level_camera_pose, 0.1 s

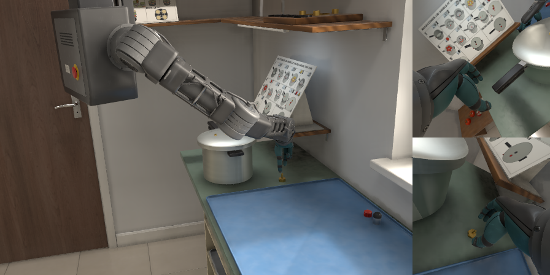R 264 620 1513, -1 100 0, 32 1 95, 54, tips 15 12 124, 24 81 126, 6 81 125, -10 40 66. L -36 442 1867, 1 100 1, -100 1 -4, 60, tips 15 -9 124, 21 -84 125, 4 -84 125, -12 -85 122. Base. Camera 687, -2 31 95, 100 6 0
R566655628499600500532501595054t500500500i500500500m500500500r500500500 L491611717501600501400501496060t500500500i500500500m500500500r500500500 B500500500

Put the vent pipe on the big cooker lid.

R567659628499600500532500595054 Li500499500r500500499
